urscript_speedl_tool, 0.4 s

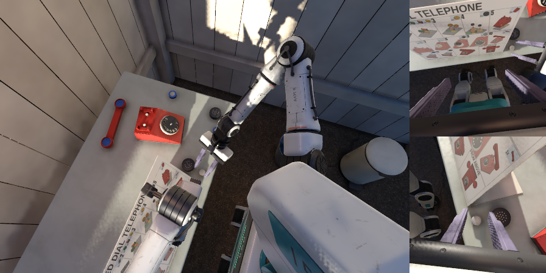R -22 988 234, -37 84 -39, -72 1 70, 48. L -56 740 45, 0 100 0, 33 0 95, 128. Base. Camera 1058, -1 93 36, 100 1 0

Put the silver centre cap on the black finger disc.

speedl(in_tool([-0.004, 0.001, 0.004, 0.17, 0.02, -0.28]), a=5) # right
rq_move(160) # right
speedl(in_tool([0.000, 0.000, 0.000, 0.00, 0.00, 0.00]), a=5) # left
rq_move(0) # left
set_base([0.000, 0.000, 0.000])
